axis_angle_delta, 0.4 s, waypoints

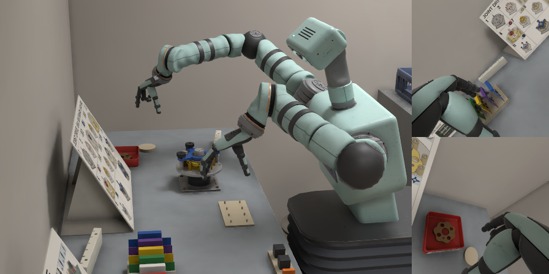R 596 -442 195, 0 0 -100, 69 -73 0, 58, tips 12 -9 104, 12 87 104, 5 37 62. L 436 239 244, 0 0 -100, -100 0 0, 81, tips 13 10 103, 18 -89 104, 3 -90 105. Base. Camera 646 1688 859, -11 -94 -34, -99 11 0

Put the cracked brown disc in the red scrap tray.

done
